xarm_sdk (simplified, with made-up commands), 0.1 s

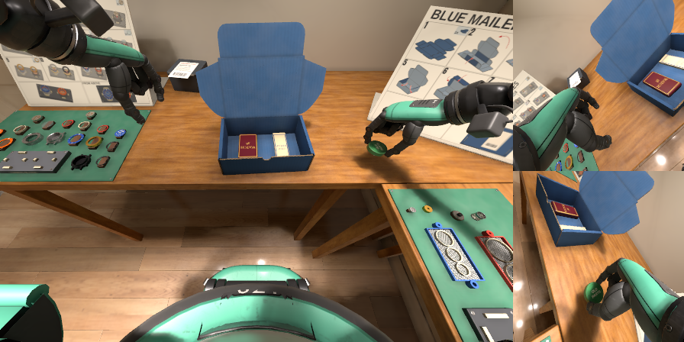R 429 -302 957, 1 1 -100, 76 65 1, 25, tips 15 17 125, 15 69 125, 7 45 63, -10 43 56, -22 42 51. L 445 220 1056, -1 0 -100, -98 21 1, 39, tips 15 -9 124, 15 -84 125, 6 -43 74, -10 -40 66, -22 -39 60. Base. Head 0 48. Camera 135 -1 1273, 56 0 -83, 0 -100 0
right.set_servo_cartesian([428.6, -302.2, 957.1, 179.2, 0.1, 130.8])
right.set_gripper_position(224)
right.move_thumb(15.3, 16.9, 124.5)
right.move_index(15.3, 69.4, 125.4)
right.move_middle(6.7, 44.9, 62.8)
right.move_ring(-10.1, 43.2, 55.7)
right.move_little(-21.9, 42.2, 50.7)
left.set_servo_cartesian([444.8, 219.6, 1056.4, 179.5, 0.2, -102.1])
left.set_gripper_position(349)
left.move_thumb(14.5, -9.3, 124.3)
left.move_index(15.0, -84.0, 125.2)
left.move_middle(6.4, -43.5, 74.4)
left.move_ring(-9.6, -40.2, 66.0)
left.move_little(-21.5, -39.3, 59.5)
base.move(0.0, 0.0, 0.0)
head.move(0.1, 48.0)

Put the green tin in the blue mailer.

right.set_servo_cartesian([441.4, -236.9, 986.4, 179.3, 0.1, 122.7])
right.set_gripper_position(90)
right.move_thumb(16.9, 35.4, 121.4)
right.move_index(17.0, 53.4, 121.4)
right.move_middle(6.7, 45.0, 62.7)
right.move_ring(-10.2, 43.5, 55.5)
right.move_little(-21.5, 42.2, 50.7)
left.set_servo_cartesian([445.3, 220.7, 1055.9, 179.5, 0.1, -102.1])
left.set_gripper_position(351)
left.move_thumb(14.7, -9.0, 124.3)
left.move_index(15.0, -84.2, 125.2)
left.move_ring(-9.7, -40.1, 66.1)
left.move_little(-21.2, -38.6, 58.8)
base.move(-0.1, 0.0, 0.0)
